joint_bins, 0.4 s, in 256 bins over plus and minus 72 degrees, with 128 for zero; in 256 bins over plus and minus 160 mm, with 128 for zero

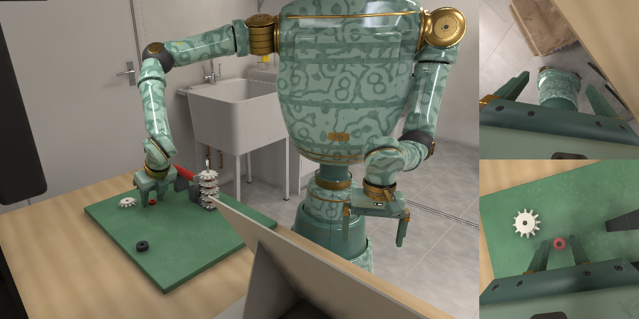R joints 79 69 -118 91 93 -84 3, 330 -525 34, -24 -36 -90, -82 57 0, 40. L joints 19 -4 -26 94 56 -140 80, 403 81 30, 0 0 -100, 0 -100 0, 110. Torso joints 389. Camera 1134 -51 538, -89 -22 -40, -23 97 -4

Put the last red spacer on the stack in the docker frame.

128 128 128 127 128 128 128 39 128 128 128 128 128 128 128 255 128
